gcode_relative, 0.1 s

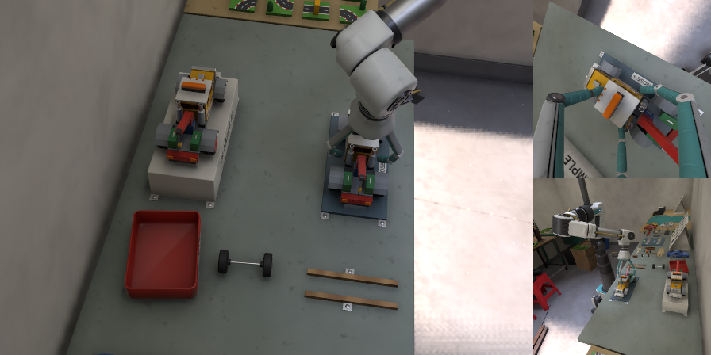R 498 -292 64, 10 -37 -92, -24 89 -39, 76, tips 0 -44 200, 39 22 200, -39 22 200. Camera 372 553 1016, 22 -58 -79, -92 -39 3

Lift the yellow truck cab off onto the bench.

G91 G1 X0.0 Y0.0 Z0.0 A0.0 B0.0 C0.0 S67.2
M100 (thumb) 0.0 1.9 0.0
M100 (index) -2.1 -0.7 0.0
M100 (middle) 2.1 -0.7 0.0
